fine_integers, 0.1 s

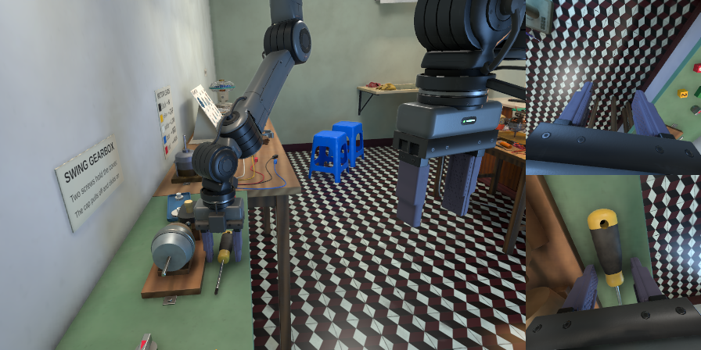R 339 -110 16, 0 0 -100, -77 63 0, 50. L 257 262 233, 0 -1 -100, 94 -34 0, 58. Base. Camera 619 409 409, -57 -75 -35, -78 62 -4
33889,-10959,1559,-13428,28362,-53,4955,25695,26206,23263,25645,18059,-85,5838,0,0,0

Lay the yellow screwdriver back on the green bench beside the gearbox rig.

33829,-11061,2752,-13429,28359,-55,4955,25688,26191,23273,25655,18082,-86,5838,13,-7,-4
